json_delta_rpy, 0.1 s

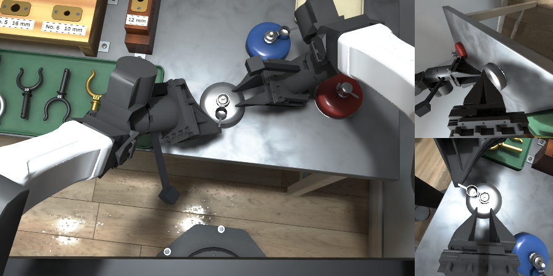R 453 -37 42, -12 60 -79, 98 19 0, 27. L 385 7 54, 31 -75 -58, -5 60 -80, 0. Camera 210 21 719, 23 0 -97, 0 -100 0

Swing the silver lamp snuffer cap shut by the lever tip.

{"left": {"position": {"x": 1.9, "y": -0.4, "z": 4.9}, "rotation": {"roll": -0.2, "pitch": 0.1, "yaw": 0.0}}}
